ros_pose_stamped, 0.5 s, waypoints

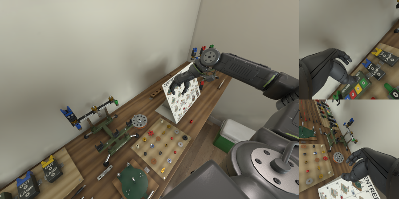R 424 -387 1118, 1 1 -100, 59 81 1, 30, tips 12 18 105, 20 61 105, 5 61 106, -8 34 56, -18 33 50. L 444 409 1042, -1 0 -100, -99 -15 1, 44, tips 12 -11 105, 20 -67 105, 6 -68 105, -8 -34 55, -18 -33 50. Base. Head -30 43. Camera 123 -42 1476, 63 -37 -68, -51 -86 0
right_pose: {position: {x: 0.4237, y: -0.3871, z: 1.1182}, orientation: {x: 0.311, y: 0.950, z: 0.004, w: 0.002}}
right_gripper: {position: 0.0303}
right_thumb: {thumb_x: 0.0125, thumb_y: 0.0179, thumb_z: 0.1047}
right_index: {index_x: 0.0200, index_y: 0.0608, index_z: 0.1053}
right_middle: {middle_x: 0.0053, middle_y: 0.0607, middle_z: 0.1055}
right_ring: {ring_x: -0.0082, ring_y: 0.0339, ring_z: 0.0556}
right_little: {little_x: -0.0181, little_y: 0.0328, little_z: 0.0498}
left_pose: {position: {x: 0.4440, y: 0.4087, z: 1.0424}, orientation: {x: 0.758, y: -0.652, z: -0.005, w: 0.003}}
left_gripper: {position: 0.0442}
left_thumb: {thumb_x: 0.0124, thumb_y: -0.0108, thumb_z: 0.1046}
left_index: {index_x: 0.0203, index_y: -0.0672, index_z: 0.1051}
left_middle: {middle_x: 0.0057, middle_y: -0.0679, middle_z: 0.1049}
left_ring: {ring_x: -0.0079, ring_y: -0.0338, ring_z: 0.0551}
left_little: {little_x: -0.0181, little_y: -0.0332, little_z: 0.0498}
base: {forward: 0.0000, left: 0.0000, turn_left: 0.000}
head: {pan: -0.531, tilt: 0.752}

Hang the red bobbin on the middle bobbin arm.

right_pose: {position: {x: 0.3789, y: -0.5083, z: 1.0321}, orientation: {x: 0.236, y: 0.972, z: 0.004, w: 0.001}}
right_thumb: {thumb_x: 0.0126, thumb_y: 0.0178, thumb_z: 0.1047}
right_index: {index_x: 0.0200, index_y: 0.0609, index_z: 0.1053}
right_middle: {middle_x: 0.0052, middle_y: 0.0605, middle_z: 0.1057}
right_ring: {ring_x: -0.0089, ring_y: 0.0340, ring_z: 0.0552}
right_little: {little_x: -0.0173, little_y: 0.0324, little_z: 0.0505}
left_pose: {position: {x: 0.4442, y: 0.4086, z: 1.0423}, orientation: {x: 0.758, y: -0.652, z: -0.005, w: 0.002}}
left_gripper: {position: 0.0444}
left_thumb: {thumb_x: 0.0125, thumb_y: -0.0109, thumb_z: 0.1046}
left_index: {index_x: 0.0203, index_y: -0.0674, index_z: 0.1051}
left_middle: {middle_x: 0.0057, middle_y: -0.0680, middle_z: 0.1048}
left_ring: {ring_x: -0.0079, ring_y: -0.0337, ring_z: 0.0546}
left_little: {little_x: -0.0180, little_y: -0.0333, little_z: 0.0498}
base: {forward: -0.0001, left: -0.0002, turn_left: 0.000}
head: {pan: -0.530, tilt: 0.752}
